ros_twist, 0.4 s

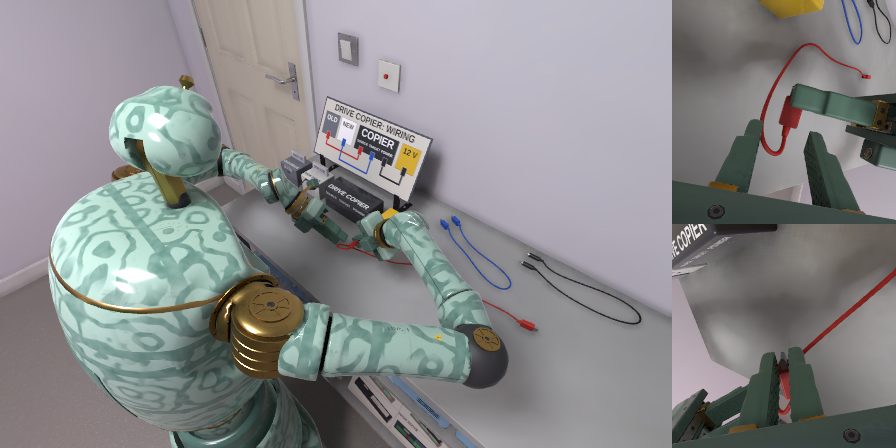R 470 -67 96, 3 72 -70, 1 -70 -72, 10. L 430 -32 113, 35 -66 -66, 0 -71 71, 36. Base. Camera -1 -527 779, 48 55 -68, 72 -69 -5

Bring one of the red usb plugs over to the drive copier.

right_twist: {linear: {x: 0.000, y: 0.000, z: 0.000}, angular: {x: 0.00, y: 0.00, z: 0.00}}
right_gripper: {position: 0.000}
left_twist: {linear: {x: 0.032, y: -0.063, z: -0.044}, angular: {x: 0.02, y: -0.06, z: -0.15}}
left_gripper: {position: 0.022}
cmd_vel: {linear: {x: 0.000, y: 0.000}, angular: {z: 0.000}}
